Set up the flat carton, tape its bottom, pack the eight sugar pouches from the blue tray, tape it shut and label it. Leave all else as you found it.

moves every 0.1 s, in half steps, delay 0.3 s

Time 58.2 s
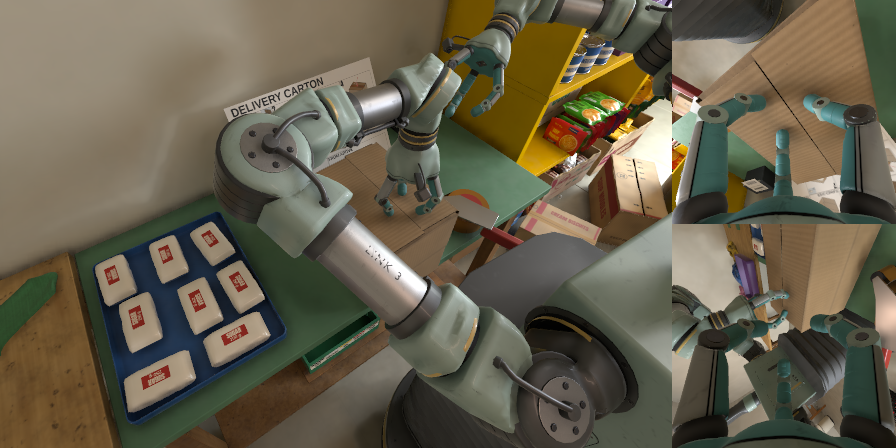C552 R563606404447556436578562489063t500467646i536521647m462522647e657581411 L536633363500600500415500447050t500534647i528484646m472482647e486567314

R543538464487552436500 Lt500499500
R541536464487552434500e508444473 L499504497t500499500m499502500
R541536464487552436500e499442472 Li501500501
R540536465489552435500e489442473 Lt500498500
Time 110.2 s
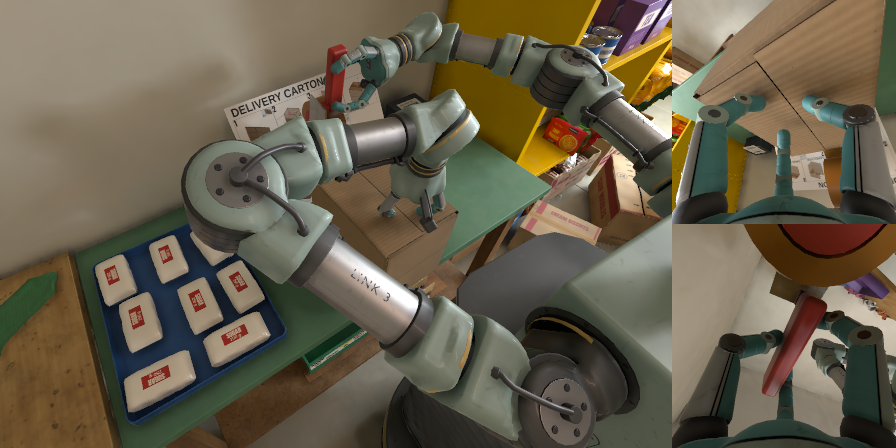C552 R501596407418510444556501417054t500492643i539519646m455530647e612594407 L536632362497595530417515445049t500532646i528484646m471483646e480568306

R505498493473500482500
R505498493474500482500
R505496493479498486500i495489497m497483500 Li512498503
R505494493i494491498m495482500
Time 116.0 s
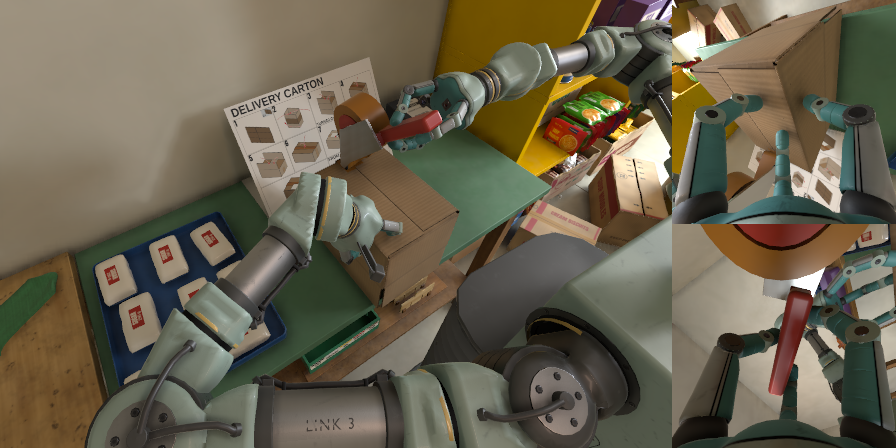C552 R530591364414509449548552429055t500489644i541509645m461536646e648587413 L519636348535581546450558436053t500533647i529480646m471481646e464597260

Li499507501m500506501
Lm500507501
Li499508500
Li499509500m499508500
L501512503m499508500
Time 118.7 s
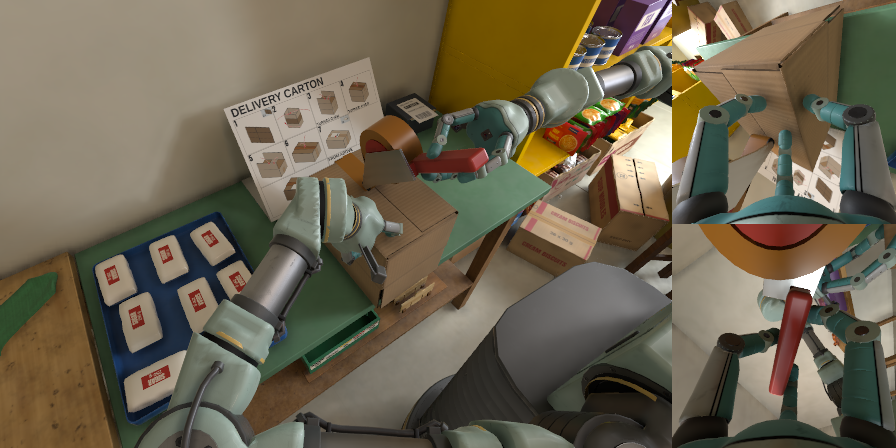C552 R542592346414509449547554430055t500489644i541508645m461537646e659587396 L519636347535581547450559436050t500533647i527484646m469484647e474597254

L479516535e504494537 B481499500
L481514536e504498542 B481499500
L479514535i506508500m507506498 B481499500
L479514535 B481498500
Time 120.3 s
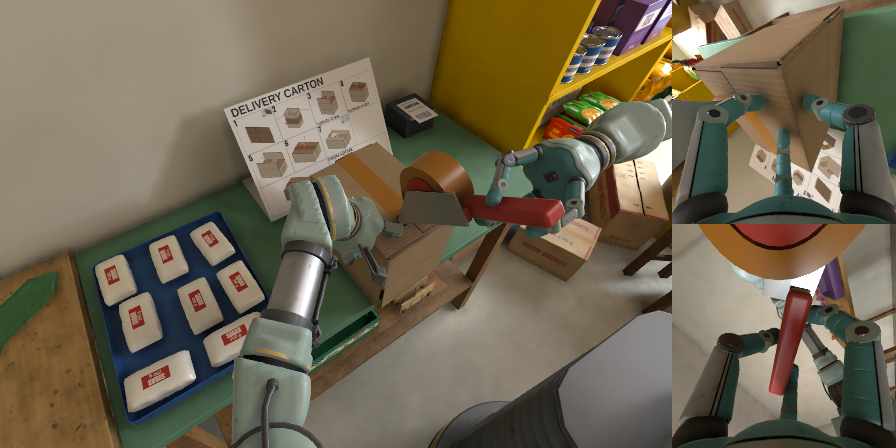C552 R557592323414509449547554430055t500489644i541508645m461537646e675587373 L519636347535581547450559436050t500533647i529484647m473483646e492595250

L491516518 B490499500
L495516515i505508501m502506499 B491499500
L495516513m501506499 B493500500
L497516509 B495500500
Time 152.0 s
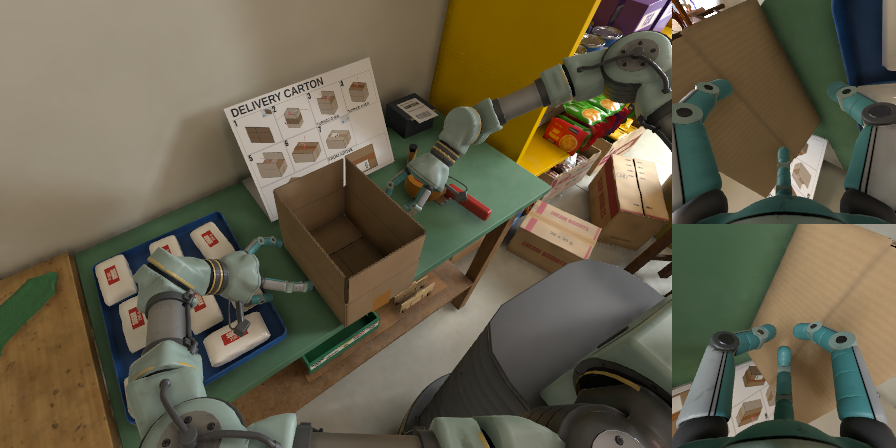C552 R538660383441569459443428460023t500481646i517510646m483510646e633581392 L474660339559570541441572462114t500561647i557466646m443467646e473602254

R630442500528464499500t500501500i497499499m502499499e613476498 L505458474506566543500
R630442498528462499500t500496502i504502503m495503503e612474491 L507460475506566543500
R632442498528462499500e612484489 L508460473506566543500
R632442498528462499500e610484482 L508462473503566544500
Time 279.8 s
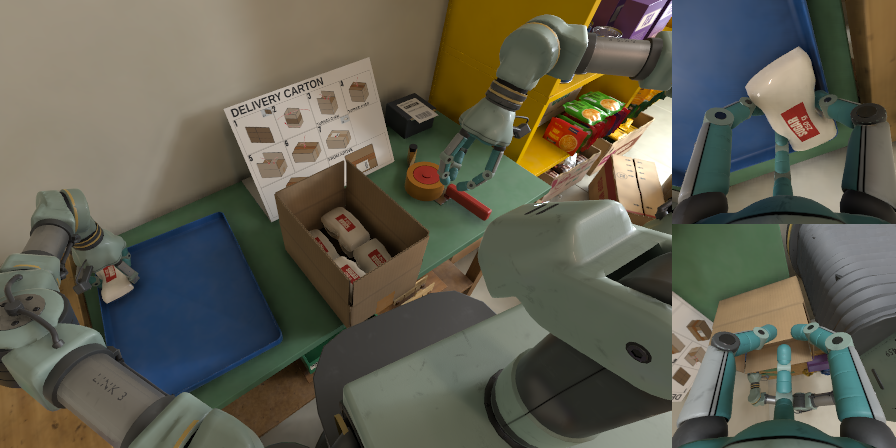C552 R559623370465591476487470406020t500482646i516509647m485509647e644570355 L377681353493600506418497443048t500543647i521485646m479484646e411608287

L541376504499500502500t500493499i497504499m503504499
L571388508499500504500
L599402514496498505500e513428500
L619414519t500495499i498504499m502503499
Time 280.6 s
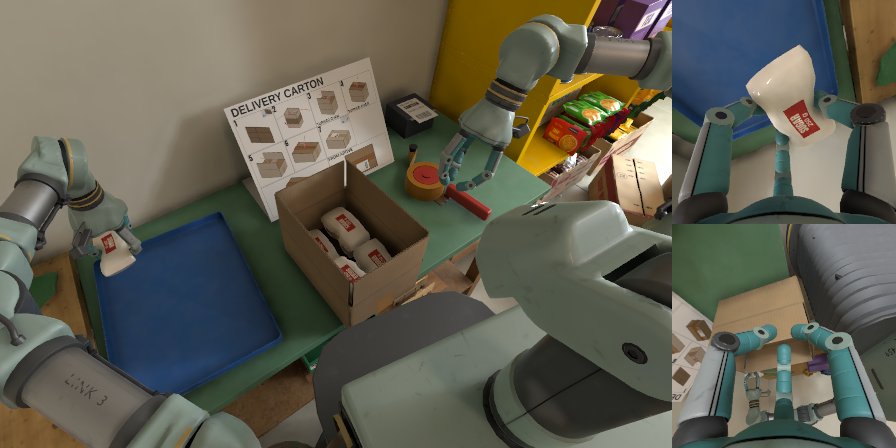C552 R559623370465591476487470406020t500482646i516509647m485509647e644570354 L392654356491599505418495443046t500542647i521485646m479485646e411591284

L636424519497500503500t500494499i497504499m502504499
L635424521496500505500i497504499
L635426521496500505500t500495499i498503499m501503499
L636430519496498505500t500496499i499503499
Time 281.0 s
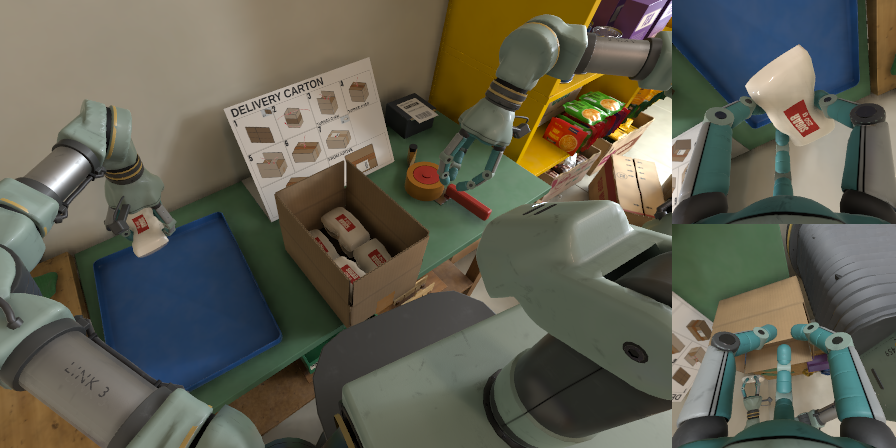C552 R559623370465591476487470406020t500482646i516509647m485509647e644570354 L413642359488599503419492442048t500543647i522485647m478485647e415582286

L638438518496498505500m500502499
L641450514t500497499i500503499
L644462513497498503500t500496499i499503499
L647476512497498503500t500493499i496504498m503504499
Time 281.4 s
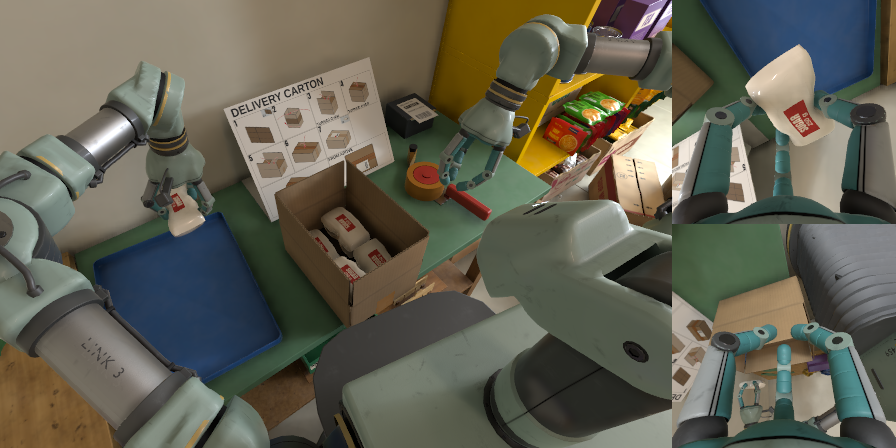C552 R559623370465591476487470406020t500482646i516509647m485509647e644570354 L433631363486599501419489442048t500543647i522485647m478485647e423574293

L647486510497498503500t500490498i493506497m507506497
L650494509497500503500t500489499i492507497m508507497
L652500508497500503500t500491499i494506498m506505498
L652502508497500503500t500494499i497504499m503504499
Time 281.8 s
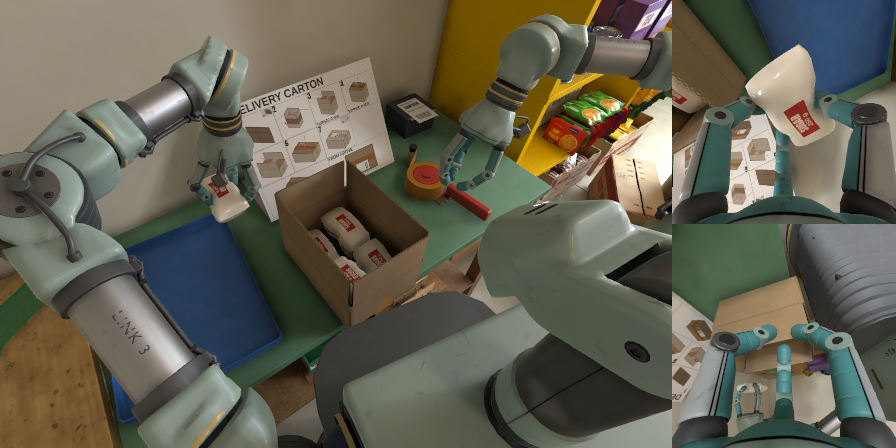C552 R559623370465591476487470406020t500482646i516509647m485509647e644570354 L455626366483599499420486441047t500542647i521485646m479485646e433568302

L650502507497498503500t500495499m501503499
L640502506497498503500t500496499i498503499m501503499
L624500504i499503499m500503499
L595500502499500502500t500496499
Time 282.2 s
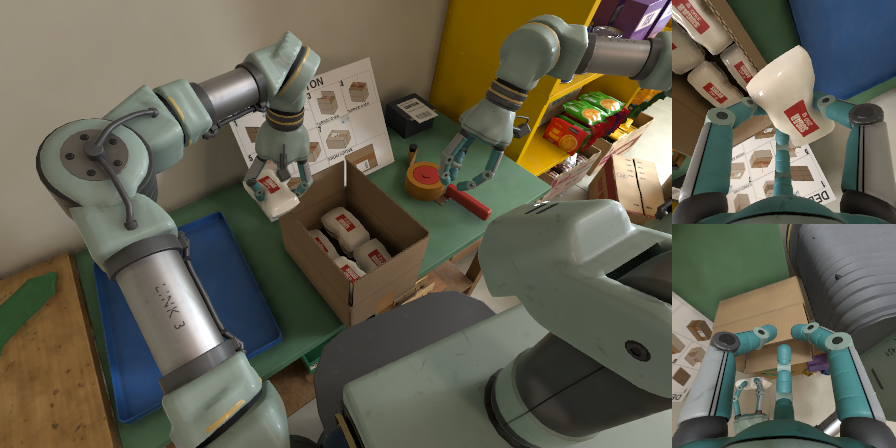C552 R559624370465591476487470406020t500482646i516509647m485509647e644570354 L479626368481598497421483441044t500541647i521486646m480486646e445566312

L564498499499500502500m500503500
L534498499i499503499m500502500
Lt500496500
L505496498
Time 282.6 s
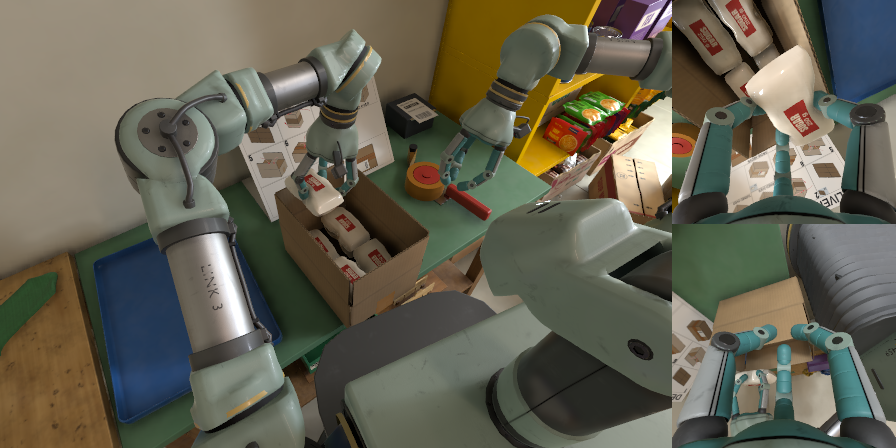C552 R559624370465591476487470406020t500482646i516509647m485509647e644570354 L498627369480598496421481441047t500542647i522485647m479485646e460566320

hold
Lt500496499i499503500
hold
L499504497m500502500
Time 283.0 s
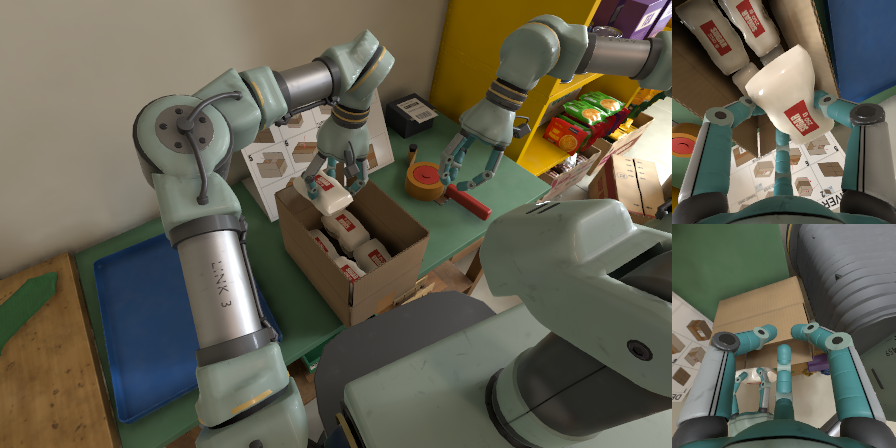C552 R559623370465591476487470406020t500482646i516509647m485509647e643570355 L501627369479598495421481441048t500543647i522485647m478485647e463566322

L497538497
L492582497
L491616497
L488634498
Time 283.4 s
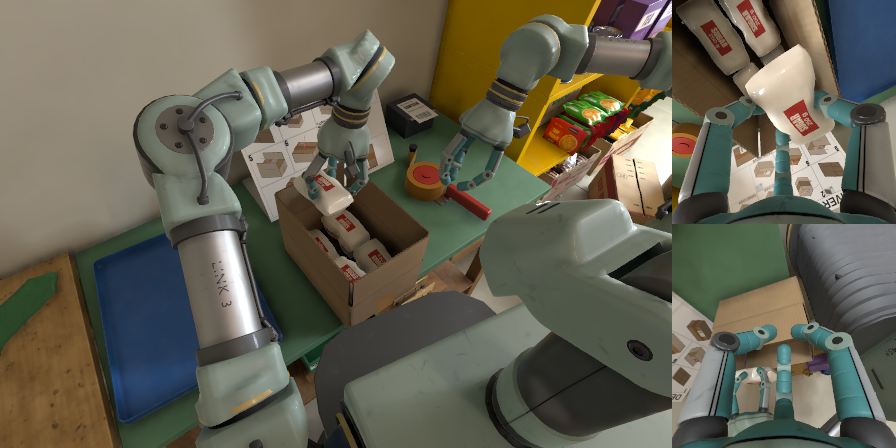C552 R559624370465591476487470406020t500482646i516509647m485509647e643570354 L501627370479598496421481441049t500543647i522485647m478485647e464566322

L490636499
L490634499
L488620498
L484602498i499503499
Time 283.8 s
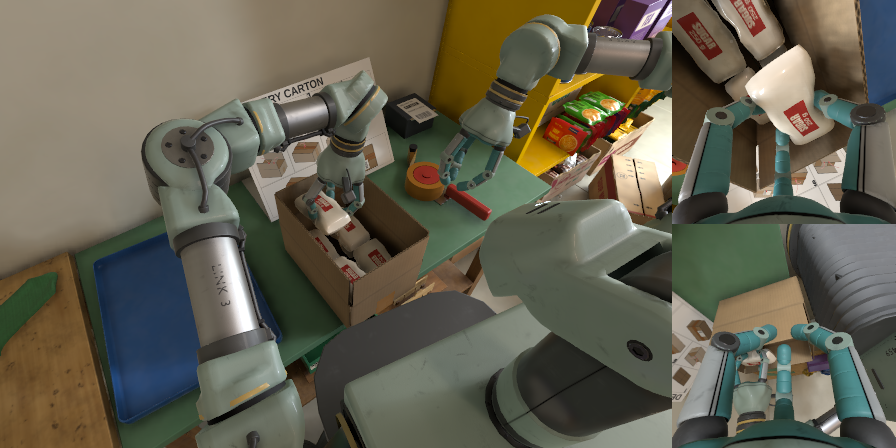C552 R559624370465591476487470406020t500482646i516509647m485509647e643570355 L500645370479598495421481441049t500543647i522485647m478485647e460576325

L480582501
L482562502
L487544502
L489528500
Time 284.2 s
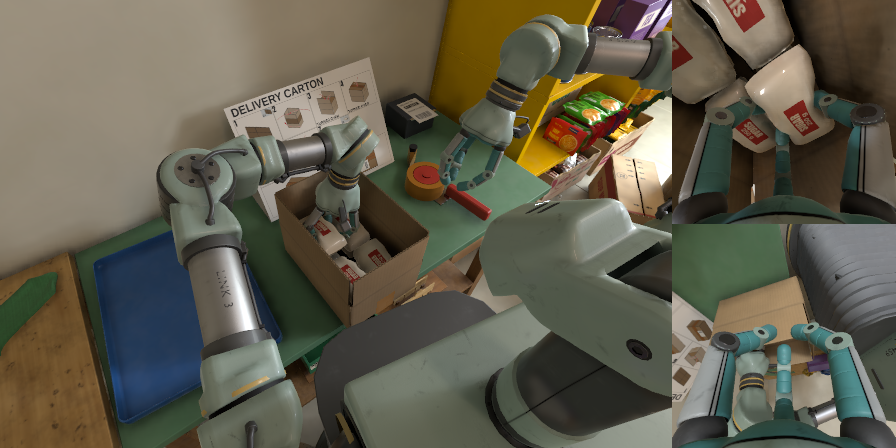C552 R559624370465591476487470406020t500482646i516509647m485509647e644570354 L498664370479598495421481441049t500543647i522485647m478485647e458589328

L494516500
hold
hold
hold
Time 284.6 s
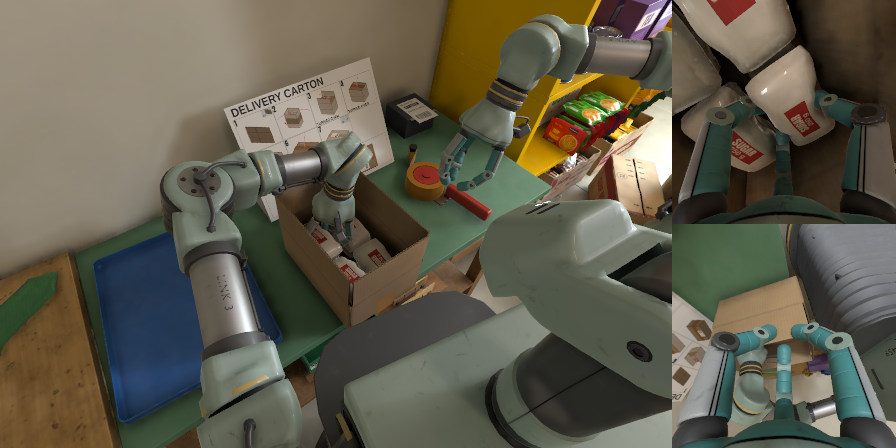C552 R559623370465591476487470405020t500482646i516509647m485509647e644570354 L496671371480598495421481441048t500543647i522485647m478485647e456595329

hold
L499496497
hold
hold
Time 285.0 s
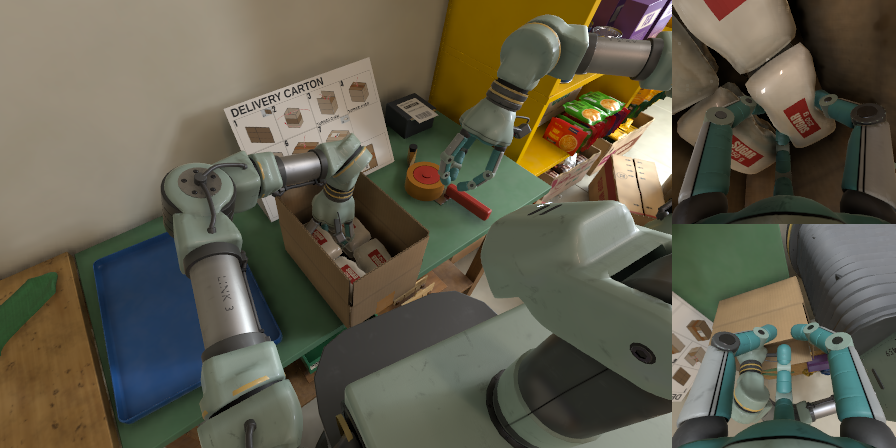C552 R559623370465591476487470406020t500482646i516509647m485509647e643570355 L496671371479598496421481441048t500543647i523486647m479486647e456596329

hold
hold
L499496497
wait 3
L499496497
hold
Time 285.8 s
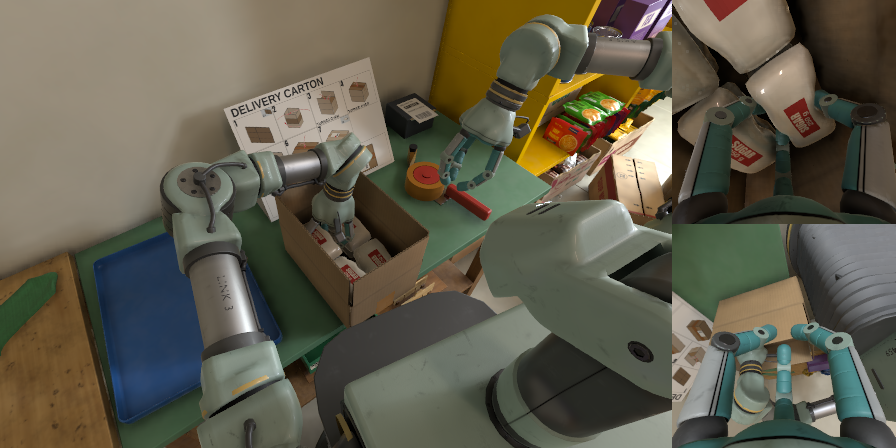C552 R559624370465591476487470406020t500482646i516509647m485509647e643570355 L496671371479598496421481441048t500543647i522485647m478485647e456595329

Lm500502499
hold
L499500497
L499504497t500499500i505499501m494499501
L499508497t500507500i517492501m482492501
Lt500512500i524488500m475488501
Lt500511499i523488498m475488499
Li519490497m478489498
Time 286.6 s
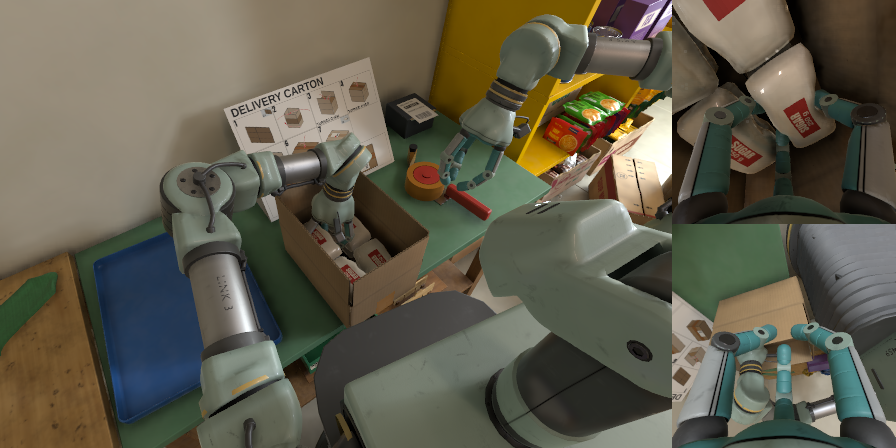C552 R559623370465591476487470406020t500482646i516509647m485509647e644570355 L496671371479598496421481441052t500544647i524484647m477484647e456595329

Lt500502500i513492498m486492498
Li509495498m491495498
Lm495497499
L501498498i502498500
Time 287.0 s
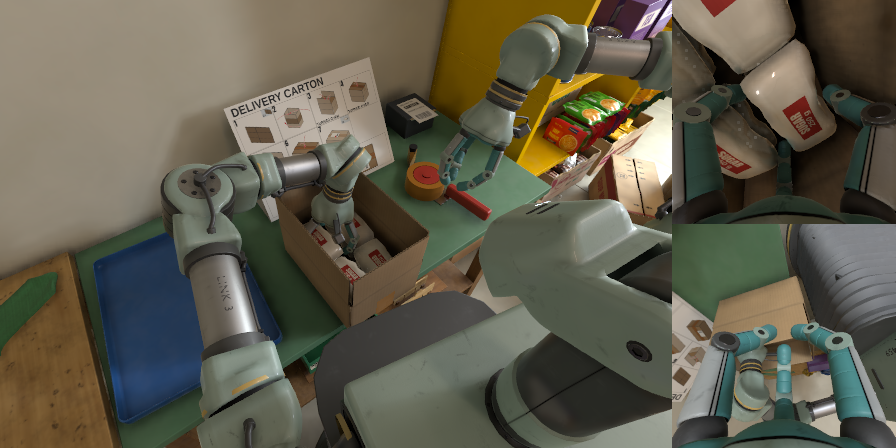C552 R559624370465591476487470406020t500482646i516509647m485509647e643570355 L495672371479598496421481441098t500557646i549472646m450472646e456596329

Lm498498500
Li500499500m499499500
Li499500500m500499500
Li498500500m501500500
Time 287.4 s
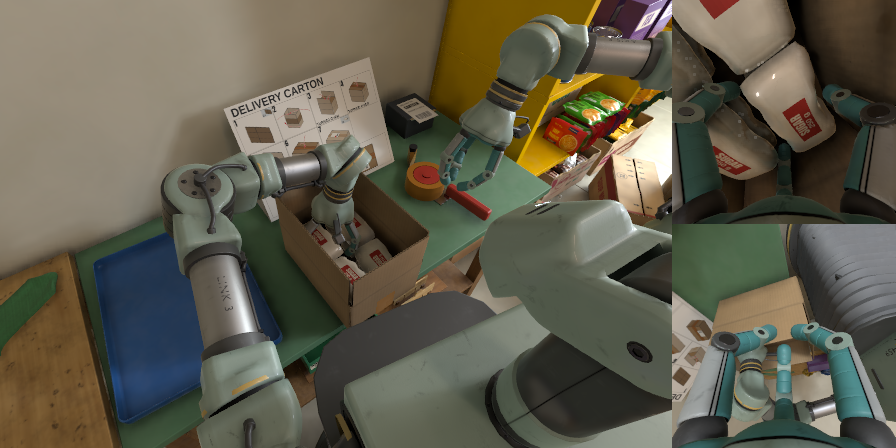C552 R559623370465591476487470406020t500482646i516509647m485509647e644570354 L495672370479598495421481441103t500556647i553470646m447470646e456596329

Li498500501m502500501
L501494498i498500501m502500501
L501492498i498500501m503500501
L501486496m503500500
L504478495i498499500m503500500
L511456493
L518432492m502500500
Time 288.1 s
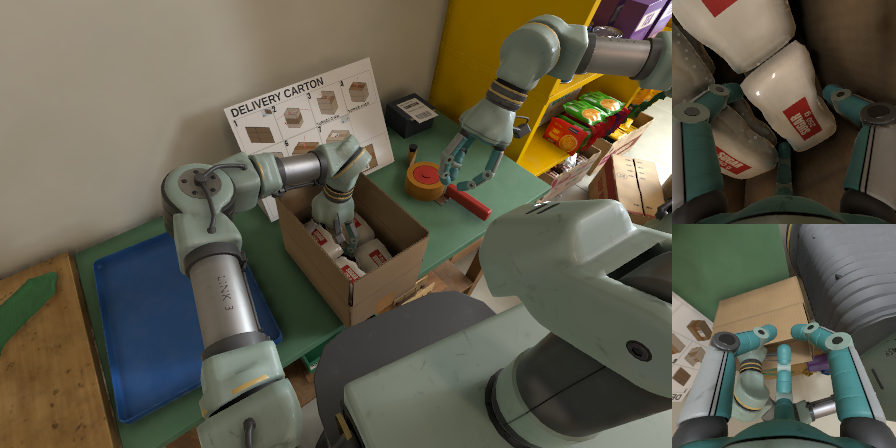C552 R559624370465591476487470406020t500482646i516509647m485509647e644570355 L496672371479598496421481441099t500556647i550472647m449471647e456596329

L520402492
L518382492m501501500
L515364495i500501500m500501500
R493498495502498501500 L511356493
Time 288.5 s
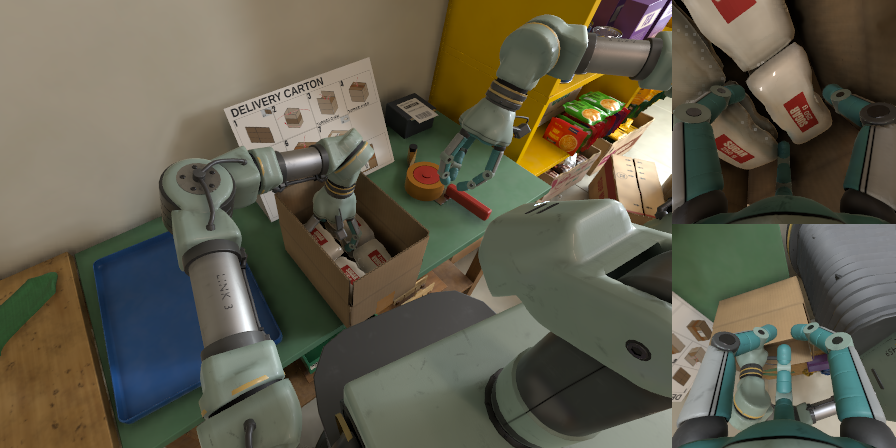C552 R559624370465591476487470406020t500482646i516509647m485509647e644570354 L497667370479598496421481441097t500556647i548471647m451471647e457592328

R465496485507490498500 L504356495
R429496473515478499500 L494364492501504498500
R391496461522466497500 L467388490498520493500
R368496453526460499500 L435418485499542485500
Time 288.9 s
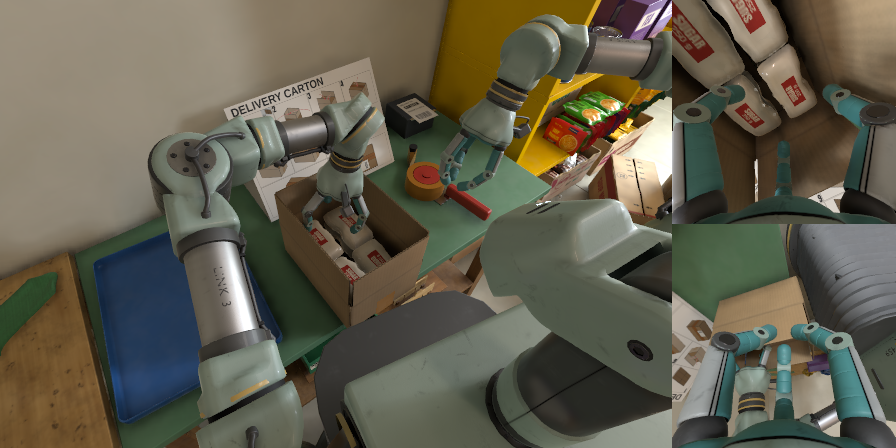C552 R559623370465591476487470405020t500482646i516509647m485509647e644570355 L500648370479598496421481441096t500556647i548472647m452472647e459580326

R355496448529456497500e358442534 L405446485497560478500
R352496445530454498500e351442525 L390464482497570473500
R352496445530454498500e343446516 L391476484498568476500
R354496446530454500500e340454507 L402480484497560478500
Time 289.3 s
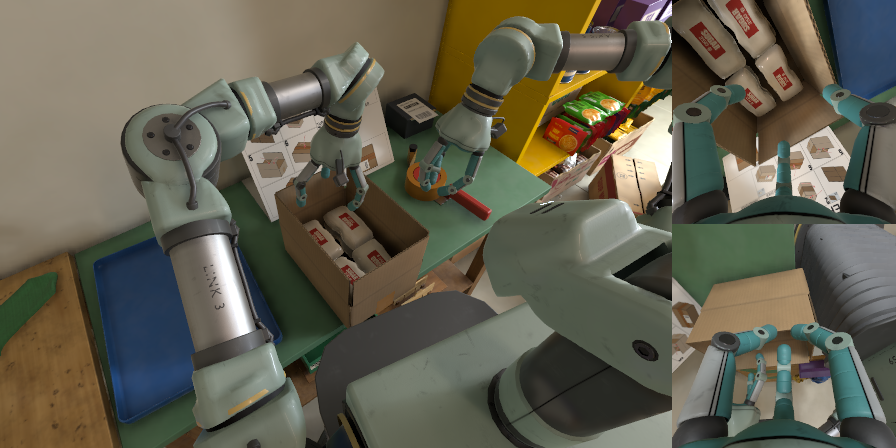C552 R546623366469593480501479402020t500482646i516509647m485509647e632564359 L497630369482598497417483448096t500556647i548472647m452472647e458568320

R354496446530454500500 L426486486499546485500
R356496446530454500500 L448490490500532489500
R367496450528456499500 L470494494500518494500
R382496456525462501500
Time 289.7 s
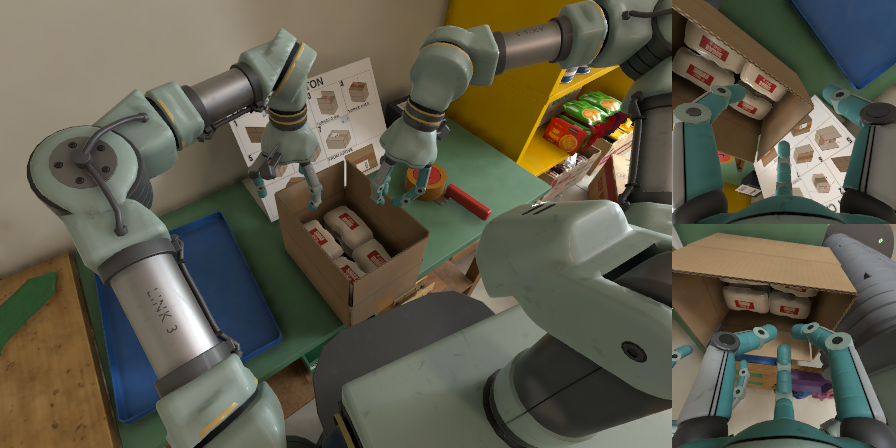C552 R523623358475596488525494403020t500482646i516509647m485509647e608555362 L480625367495600500402495481096t500556647i548472647m452472647e442568310

R410496466519472500500
R437496475515480501500 L501496498500502500500
R467498486
R486498493504494501500
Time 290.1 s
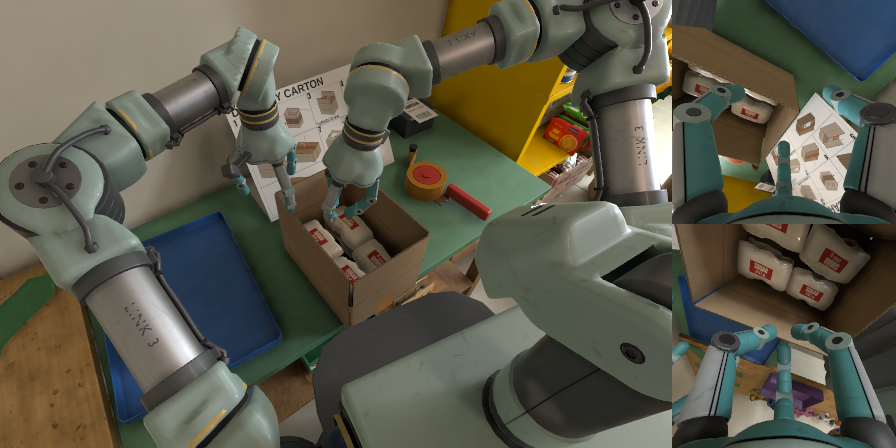C552 R502623350478597497547508412020t500482646i516509647m485509647e584550359 L474624366500600500400500495096t500556647i548472647m452472647e437569306

L503498497
hold
hold
hold
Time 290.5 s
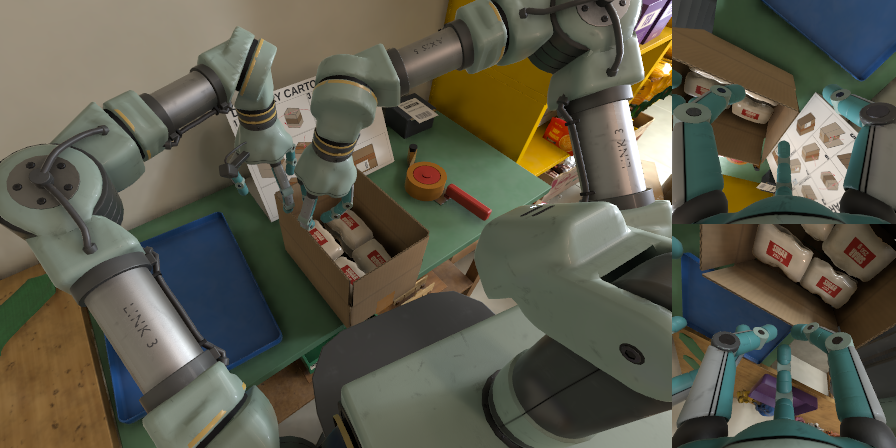C552 R494623347478597501555513417020t500482646i516509647m485509647e575549356 L473624366500600500400500496096t500556647i548472647m452472647e436569306

hold
hold
L504498499
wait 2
L504496499
hold
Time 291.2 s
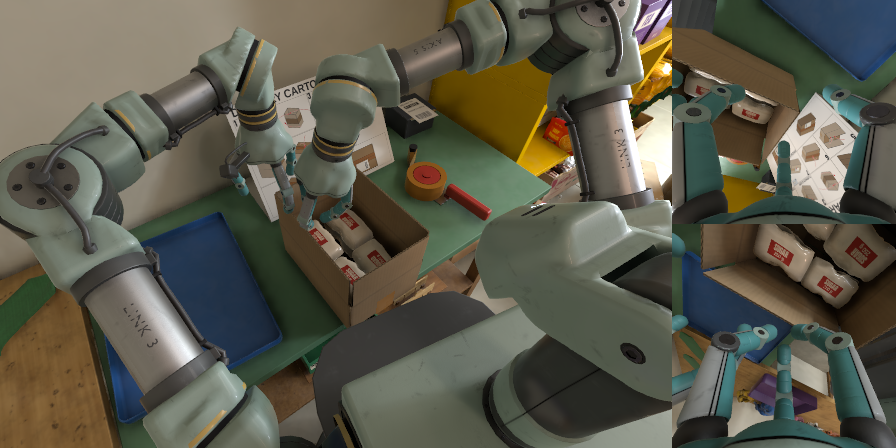C552 R494623347477597501555513417020t500482646i516509647m485509647e575549356 L474624366500600500400500495096t500556647i548472647m452472647e436569306

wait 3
B500497502
B499487507
B497473514
B496458522
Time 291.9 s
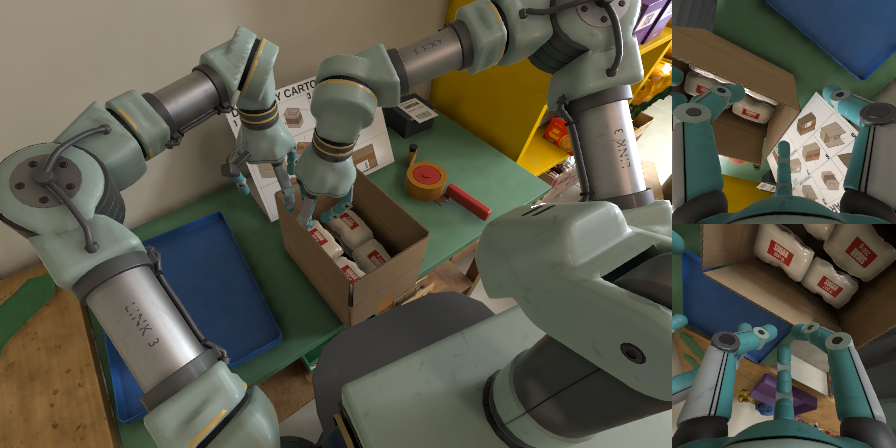C552 R494623347477597501555513417020t500482646i516509647m485509647e575549356 L474624366500600500400500495096t500556647i548472647m452472647e437569306

B496446528
B496437533
B495433535
B495433536
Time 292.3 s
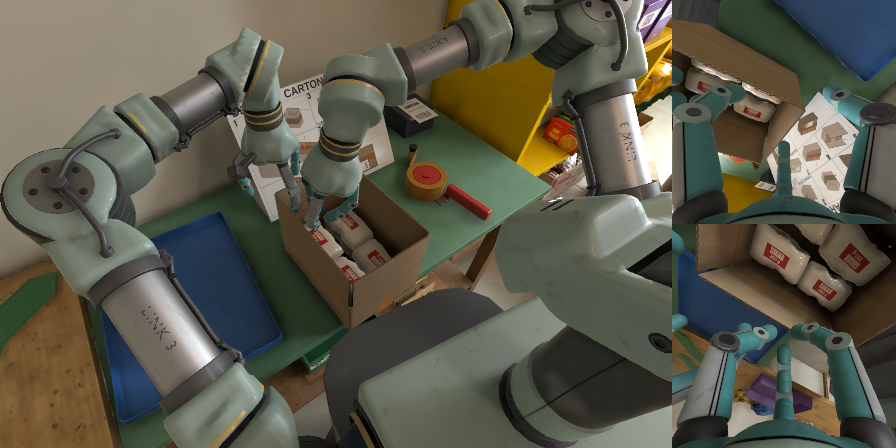C552 R498623348478598500558513419020t500482646i516509647m485509647e581549360 L478624366501600500400501492096t500556647i548472647m452472647e444569306

L495500496 B495437534
R498498495 B496444531
B496454525
B497466518
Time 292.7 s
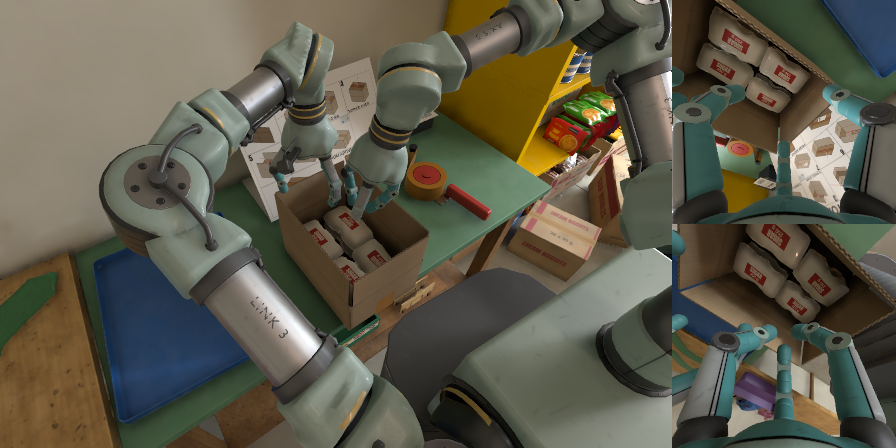C552 R516623353477597498565513425020t500482646i516509647m485509647e595549372 L494624369500600500401500483096t500556647i548472647m452472647e464569304

B498481509
hold
hold
hold
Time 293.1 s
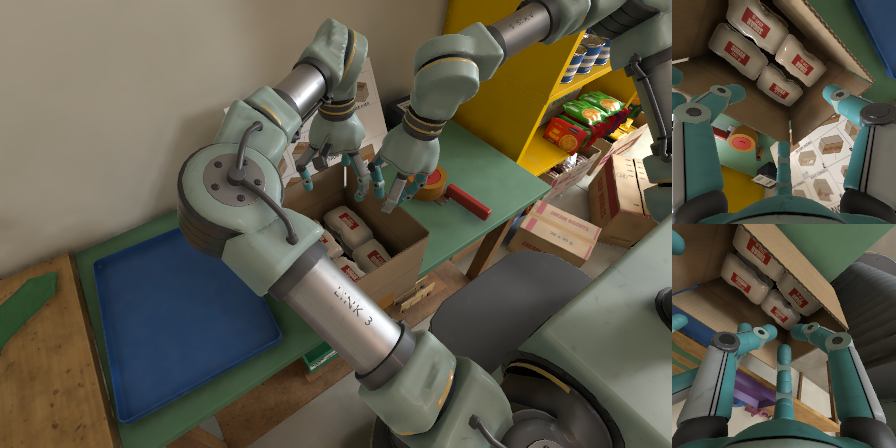C552 R527623357477597496570513430020t500482646i516509647m485509647e604549381 L505624371500600500403500476096t500556647i548472647m452472647e479569304

hold
hold
hold
hold
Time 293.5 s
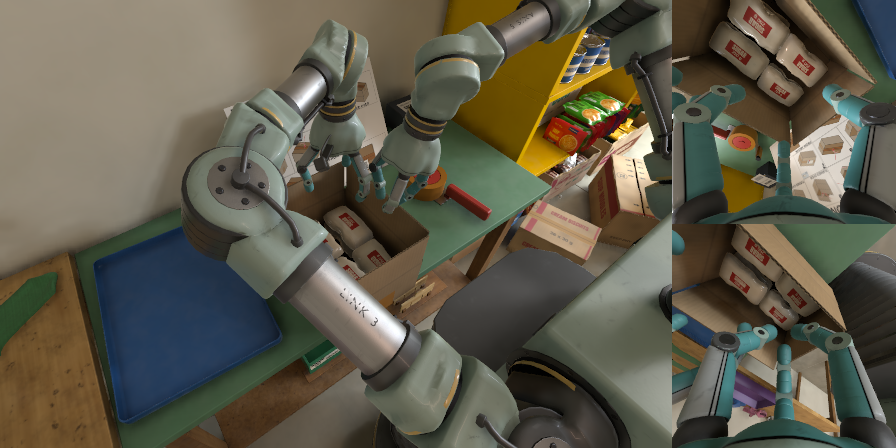C552 R527623356478597496571513430020t500482646i516509647m485509647e605549382 L504624370500600500403500475096t500556647i548472647m452472647e480569304

hold
hold
hold
hold
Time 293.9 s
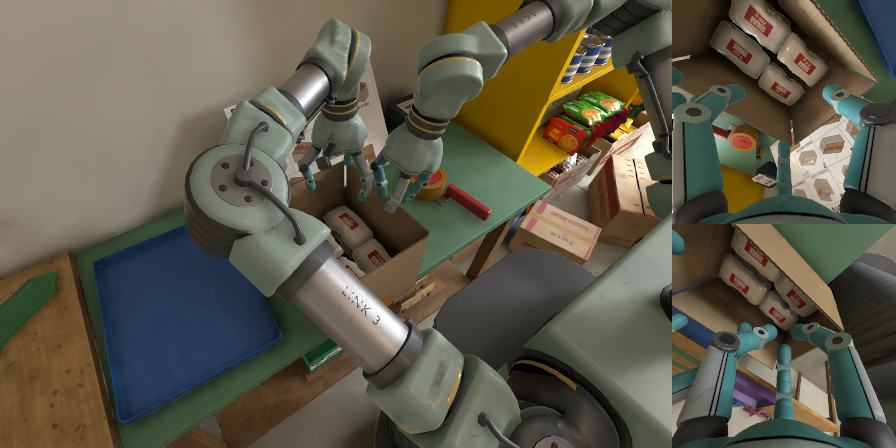C552 R528623357478597496570513430020t500482646i516509647m485509647e606549382 L505624371500600500403500475096t500556647i548472647m452472647e480569305

R503504499 L503506499t500501500i501500500m499499500
R503542499 L500544500t500509500i509495500m491495500
R504582501499498502500 L496586499t500519500i516491500m484491500
R513598507 L486600493i515491500m485491500
